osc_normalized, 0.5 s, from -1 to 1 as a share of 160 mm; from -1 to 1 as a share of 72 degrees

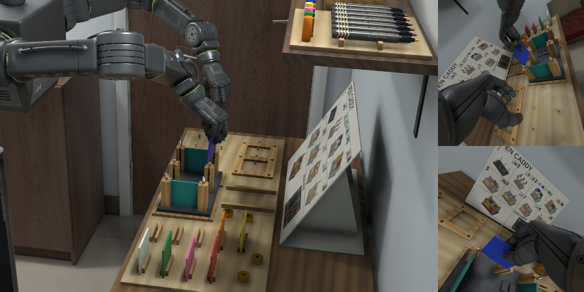R 534 43 152, 0 8 -100, 99 -16 -2, 0, tips 13 32 104, 20 45 106, 5 46 105, -9 35 48, -18 35 43. L 504 236 161, 0 0 -100, -63 77 0, 32, tips 13 -17 104, 20 -61 105, 5 -62 106, -9 -34 55, -18 -32 50. Base. Camera 726 -1442 868, -11 89 -44, 99 14 4

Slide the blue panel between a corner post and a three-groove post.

[-0.003, 0.023, -0.039, -0.051, 0.003, 0.001, 0.99, 0.000, 0.000, 0.000, 0.000, 0.000, 0.000, 0.000, 0.000, 0.000, 0.000, 0.000, 0.000, 0.000, 0.000, 0.000, 0.000, 0.002, 0.000, 0.000, 0.000, 0.000, 0.20, 0.000, 0.000, 0.000, 0.000, 0.000, 0.000, 0.000, 0.000, 0.000, 0.000, 0.000, 0.000, 0.000, 0.000, 0.000, 0.000, 0.000, 0.000]
